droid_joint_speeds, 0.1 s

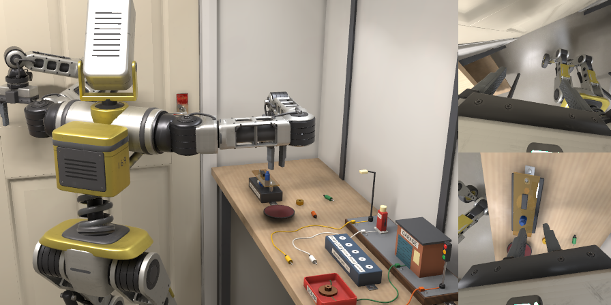R joints 95 70 -95 99 -88 89 -25, 433 -370 110, 0 0 -100, 82 -58 0, 34. L joints 100 -14 58 138 -123 -104 -131, 169 384 245, 0 0 -100, 0 -100 0, 110. Torso joints 358. Base. Camera -1456 -842 846, 89 30 -34, 32 -95 1

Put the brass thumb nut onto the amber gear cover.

[-0.04, 0.24, 0.02, 0.01, -0.03, -0.01, -0.85, 0.69, 0.00, 0.00, -0.01, 0.00, -0.01, 0.00, 0.00, 0.00, 0.000, 0.000, 0.000, 0.00]
